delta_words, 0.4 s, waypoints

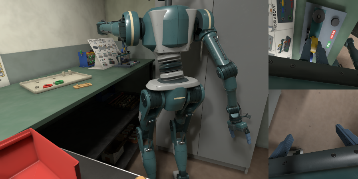R 662 687 856, 26 94 -23, 23 -29 -93, 110. L -89 133 1454, 0 100 1, 91 1 -41, 13. Base. Camera 1181, -2 34 94, 100 5 0

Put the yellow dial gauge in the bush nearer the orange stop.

R right 0 L down 11 tipaway 0 close 6 B500500500
